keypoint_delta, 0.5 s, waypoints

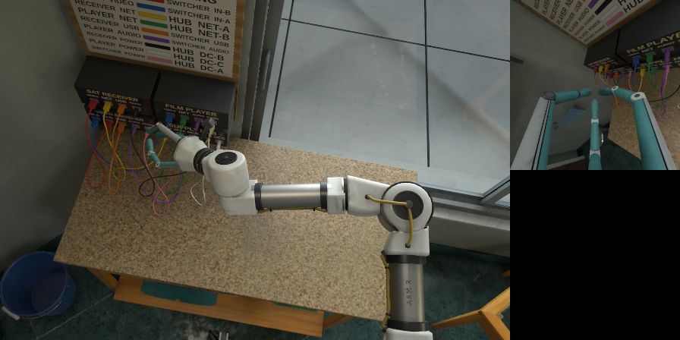R -179 961 558, -66 49 56, 37 87 -32, 17, tips 0 -15 200, 13 8 200, -13 7 200. Base. Camera 1419, 8 89 44, 100 -8 0

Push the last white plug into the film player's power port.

done
